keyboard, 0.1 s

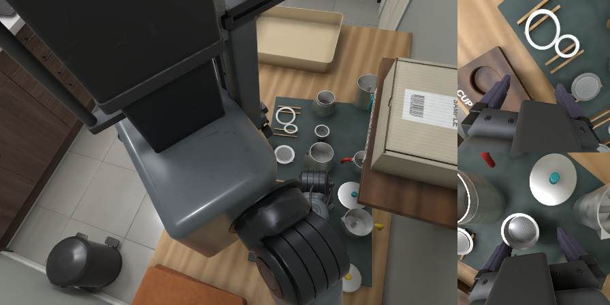R 173 911 279, 21 97 13, 53 0 -85, 94. L 4 910 560, 21 97 14, 53 1 -85, 94. Base. Camera 970, -12 89 44, 99 13 0

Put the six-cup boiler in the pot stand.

B 2 -3 0.3
